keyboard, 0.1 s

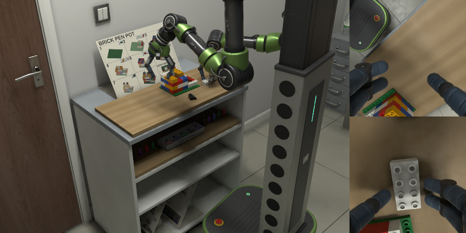R 134 886 1834, 3 100 -3, 56 -4 -83, 41, tips 0 -30 145, 12 28 146, -12 28 147. L -85 724 1562, 0 100 0, -99 0 11, 49, tips 0 34 145, 12 -32 146, -12 -32 146. Base. Camera 930, -2 51 86, 100 3 0

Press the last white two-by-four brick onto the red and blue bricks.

R> x1 L> x1
